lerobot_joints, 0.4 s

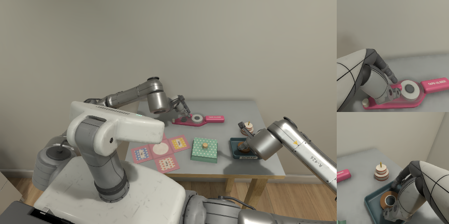R joints 24 80 -10 133 -124 78 -79, 519 -300 40, 30 43 -85, 79 -61 -3, 37, tips 12 12 134, 17 83 136, 7 48 68, -11 46 60. L joints 64 37 -44 113 -144 88 -76, 625 -21 53, 24 -54 -81, -93 -37 -3, 7, tips 15 -30 133, 18 -59 135, 7 -48 68, -11 -47 60. Torso joints 516. Camera -146 -220 732, 71 28 -65, 33 -94 -5
{"right_j1.pos": 24.0, "right_j2.pos": 79.9, "right_j3.pos": -9.8, "right_j4.pos": 133.3, "right_j5.pos": -124.2, "right_j6.pos": 78.0, "right_j7.pos": -78.5, "right_grip.pos": 36, "right_thumb_x.pos": 12.3, "right_thumb_y.pos": 12.1, "right_thumb_z.pos": 134.0, "right_index_x.pos": 16.6, "right_index_y.pos": 82.5, "right_index_z.pos": 135.6, "right_middle_x.pos": 6.7, "right_middle_y.pos": 48.2, "right_middle_z.pos": 68.0, "right_ring_x.pos": -10.7, "right_ring_y.pos": 46.3, "right_ring_z.pos": 60.0, "left_j1.pos": 64.1, "left_j2.pos": 37.0, "left_j3.pos": -43.6, "left_j4.pos": 113.3, "left_j5.pos": -143.6, "left_j6.pos": 88.1, "left_j7.pos": -75.7, "left_grip.pos": 7, "left_thumb_x.pos": 15.3, "left_thumb_y.pos": -30.1, "left_thumb_z.pos": 133.5, "left_index_x.pos": 18.1, "left_index_y.pos": -58.6, "left_index_z.pos": 135.1, "left_middle_x.pos": 7.0, "left_middle_y.pos": -48.3, "left_middle_z.pos": 68.2, "left_ring_x.pos": -10.8, "left_ring_y.pos": -46.8, "left_ring_z.pos": 60.5, "t1.pos": 515.9}

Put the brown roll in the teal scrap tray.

{"right_j1.pos": 17.8, "right_j2.pos": 87.2, "right_j3.pos": 1.8, "right_j4.pos": 133.0, "right_j5.pos": -115.5, "right_j6.pos": 75.1, "right_j7.pos": -79.2, "right_grip.pos": 38, "right_thumb_x.pos": 12.3, "right_thumb_y.pos": 11.6, "right_thumb_z.pos": 134.0, "right_index_x.pos": 16.7, "right_index_y.pos": 88.3, "right_index_z.pos": 135.6, "right_middle_x.pos": 6.7, "right_middle_y.pos": 47.0, "right_middle_z.pos": 78.9, "right_ring_x.pos": -10.6, "right_ring_y.pos": 44.2, "right_ring_z.pos": 69.5, "left_j1.pos": 66.4, "left_j2.pos": 39.2, "left_j3.pos": -40.9, "left_j4.pos": 114.0, "left_j5.pos": -137.9, "left_j6.pos": 88.5, "left_j7.pos": -78.2, "left_grip.pos": 30, "left_thumb_x.pos": 12.4, "left_thumb_y.pos": -15.0, "left_thumb_z.pos": 133.8, "left_index_x.pos": 16.0, "left_index_y.pos": -81.5, "left_index_z.pos": 135.6, "left_middle_x.pos": 7.0, "left_middle_y.pos": -47.4, "left_middle_z.pos": 74.9, "left_ring_x.pos": -10.8, "left_ring_y.pos": -44.3, "left_ring_z.pos": 69.9, "t1.pos": 517.3}
